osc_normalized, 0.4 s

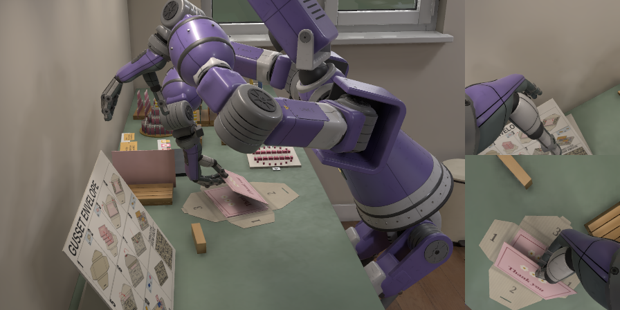R 323 -123 79, -83 -23 -50, 48 14 -87, 0, tips 15 40 124, 20 52 125, 5 52 124, -13 51 122. L 529 119 354, 0 0 -100, -100 0 0, 96, tips 15 12 123, 21 -106 124, 4 -106 125, -13 -107 122. Base. Camera 478 1321 730, -12 -92 -37, -99 13 -1

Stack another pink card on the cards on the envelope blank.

[0.025, -0.011, -0.113, 0.056, 0.034, 0.023, 1.00, 0.000, 0.000, 0.000, 0.000, 0.000, 0.000, 0.000, 0.000, 0.000, 0.000, 0.000, 0.000, 0.000, 0.000, 0.000, 0.000, 0.000, 0.000, -1.00, 0.000, 0.000, 0.000, 0.000, 0.000, 0.000, 0.000, 0.000, 0.000, 0.000, 0.000, 0.000, 0.000, 0.000, 0.000]
